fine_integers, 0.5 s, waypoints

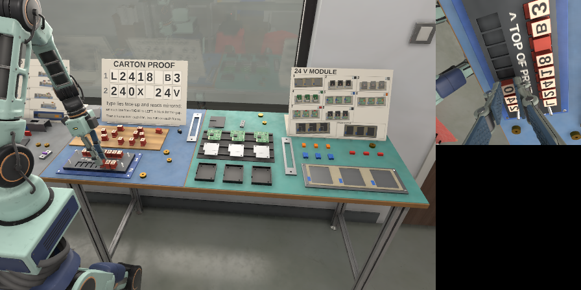R 371 -29 45, -12 -23 -97, 99 -1 -12, 20. Base. Camera -456 -591 746, 80 10 -59, 11 -99 -2
37122,-2945,4512,21446,21522,-3847,2007,0,0,0

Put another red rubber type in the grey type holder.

36814,-3785,3912,22049,22250,-76,1055,1,26,1
